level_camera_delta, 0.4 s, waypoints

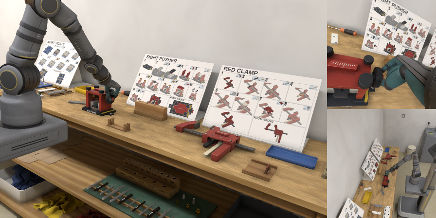R -222 339 1266, -19 93 32, 87 1 49, 0, tips 1 33 101, 13 53 106, 6 38 53. Base. Camera 422, 2 28 96, 100 -7 0

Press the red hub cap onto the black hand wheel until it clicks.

R494501503500498501500t514517494i505474489m500500501 B500500500
